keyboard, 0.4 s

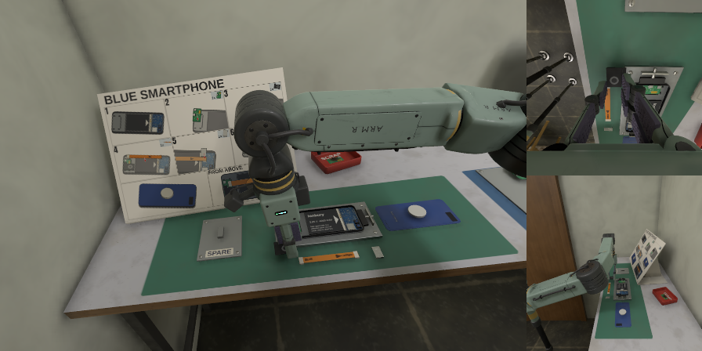R 7 400 322, 11 99 1, -7 0 100, 23. Camera 443, -6 60 80, 99 11 0

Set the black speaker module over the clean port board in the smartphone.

> d29 f1 w51 x4
